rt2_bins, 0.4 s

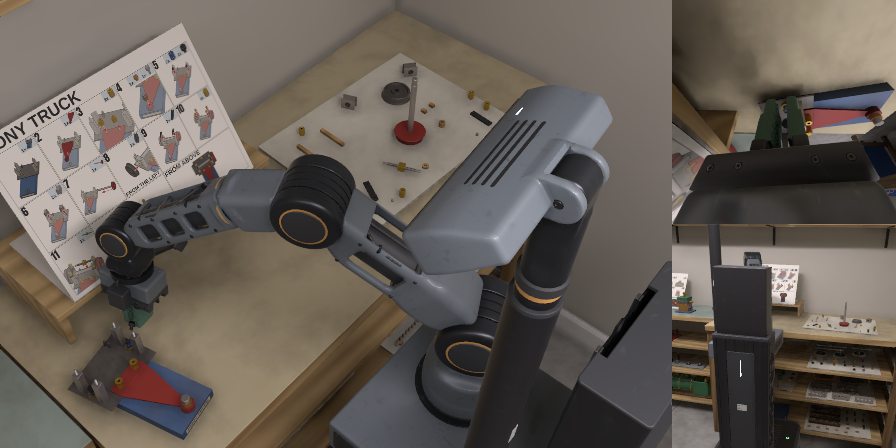R 545 267 77, -4 14 -99, -97 -26 0, 11. Base. Camera -205 616 1186, 43 -49 -76, -75 -66 0

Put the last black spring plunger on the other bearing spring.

0 129 129 116 128 128 128 229 128 128 128
